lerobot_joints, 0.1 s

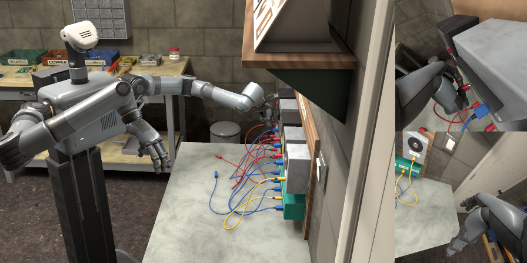R joints 80 59 -49 113 -113 95 -114, 497 -52 343, 0 0 -100, 100 0 0, 96, tips 17 -13 122, 29 106 123, 6 107 125, -18 107 121. L joints 3 76 -3 96 41 -98 130, 478 651 192, 31 8 -95, 48 -88 9, 0, tips 21 -34 107, 25 -56 109, 6 -44 65, -13 -41 58. Torso joints 705. Base. Camera 1383 -765 1002, -62 65 -45, 73 68 -3
{"right_j1.pos": 79.7, "right_j2.pos": 58.7, "right_j3.pos": -48.5, "right_j4.pos": 112.8, "right_j5.pos": -112.7, "right_j6.pos": 95.0, "right_j7.pos": -114.2, "right_grip.pos": 100, "right_thumb_x.pos": 16.8, "right_thumb_y.pos": -12.7, "right_thumb_z.pos": 121.9, "right_index_x.pos": 29.1, "right_index_y.pos": 106.0, "right_index_z.pos": 123.5, "right_middle_x.pos": 5.6, "right_middle_y.pos": 107.0, "right_middle_z.pos": 124.6, "right_ring_x.pos": -18.0, "right_ring_y.pos": 106.8, "right_ring_z.pos": 121.1, "left_j1.pos": 3.5, "left_j2.pos": 76.5, "left_j3.pos": -3.4, "left_j4.pos": 95.7, "left_j5.pos": 41.0, "left_j6.pos": -97.6, "left_j7.pos": 129.8, "left_grip.pos": 0, "left_thumb_x.pos": 21.2, "left_thumb_y.pos": -33.7, "left_thumb_z.pos": 106.8, "left_index_x.pos": 24.7, "left_index_y.pos": -55.7, "left_index_z.pos": 109.0, "left_middle_x.pos": 5.6, "left_middle_y.pos": -44.1, "left_middle_z.pos": 64.8, "left_ring_x.pos": -13.4, "left_ring_y.pos": -41.3, "left_ring_z.pos": 57.6, "t1.pos": 705.3, "forward.pos": 0.0, "left.pos": 0.0, "turn_left.pos": 0.0}

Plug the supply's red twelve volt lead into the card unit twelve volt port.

{"right_j1.pos": 79.7, "right_j2.pos": 58.7, "right_j3.pos": -48.5, "right_j4.pos": 112.8, "right_j5.pos": -112.7, "right_j6.pos": 95.0, "right_j7.pos": -114.2, "right_grip.pos": 100, "right_thumb_x.pos": 16.8, "right_thumb_y.pos": -12.7, "right_thumb_z.pos": 121.9, "right_index_x.pos": 29.1, "right_index_y.pos": 105.9, "right_index_z.pos": 123.5, "right_middle_x.pos": 5.6, "right_middle_y.pos": 107.0, "right_middle_z.pos": 124.6, "right_ring_x.pos": -18.0, "right_ring_y.pos": 106.8, "right_ring_z.pos": 121.1, "left_j1.pos": 7.1, "left_j2.pos": 76.0, "left_j3.pos": -6.3, "left_j4.pos": 93.2, "left_j5.pos": 40.6, "left_j6.pos": -97.1, "left_j7.pos": 129.1, "left_grip.pos": 0, "left_thumb_x.pos": 27.5, "left_thumb_y.pos": -51.3, "left_thumb_z.pos": 98.0, "left_index_x.pos": 23.7, "left_index_y.pos": -38.5, "left_index_z.pos": 96.5, "left_middle_x.pos": 5.6, "left_middle_y.pos": -44.1, "left_middle_z.pos": 64.5, "left_ring_x.pos": -13.3, "left_ring_y.pos": -41.3, "left_ring_z.pos": 57.5, "t1.pos": 705.4, "forward.pos": -0.1, "left.pos": 0.0, "turn_left.pos": 0.0}
